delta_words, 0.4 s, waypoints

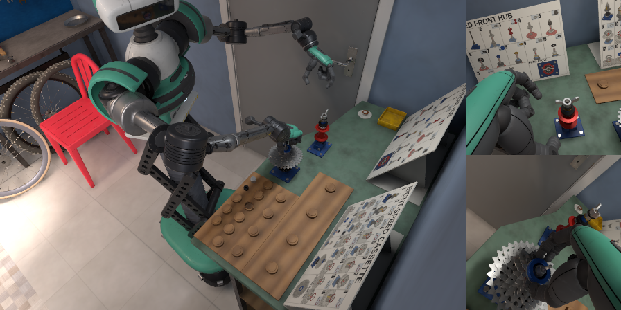R 104 851 790, 1 100 2, 56 -2 83, 37, tips 14 23 125, 24 73 126, 7 76 126, -10 41 66, -21 39 59. L 242 724 977, -19 90 -38, -89 1 46, 40, tips 15 -9 117, 15 -85 118, 6 -43 75, -9 -40 66, -21 -39 60. Base. Camera 995, -8 74 67, 99 10 0

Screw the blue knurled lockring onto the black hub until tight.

R left 1 down 1 away 1 cw 21 close 17t502513497i499492499m500492498r500500496l501500497 L right 0 close 1t500499500i500500500m500500500r500500499l500500500
